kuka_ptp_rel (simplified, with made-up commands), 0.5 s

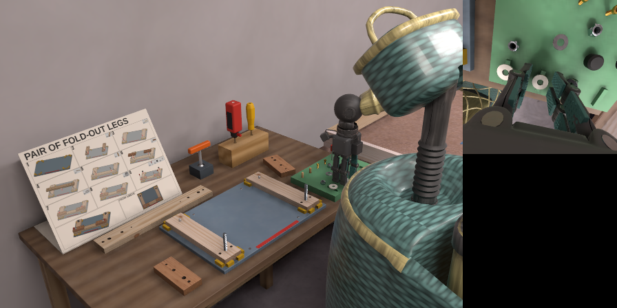R joints 137 61 36 122 103 70 36, 606 -349 47, 0 1 -100, 21 -98 -1, 37. Torso joints 503. Camera -418 644 862, 77 -44 -46, -52 -85 -5

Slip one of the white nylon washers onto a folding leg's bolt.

PTP_REL {A1 -0.02, A2 -0.28, A3 -0.09, A4 0.04, A5 -0.09, A6 0.22, A7 0.23}
GRIP(15.7)
